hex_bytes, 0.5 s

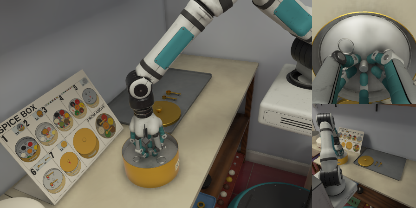R -75 624 707, 3 100 0, -63 2 77, 30, tips 0 -23 147, 22 -7 147, 14 19 147, -14 19 146, -22 -7 147. Base. Camera 708, -5 53 85, 100 9 0

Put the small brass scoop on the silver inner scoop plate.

7A18374FA7FD8007C7C9E8007E680081B7FE80081281180A7FE80380D7F27FD807800800800
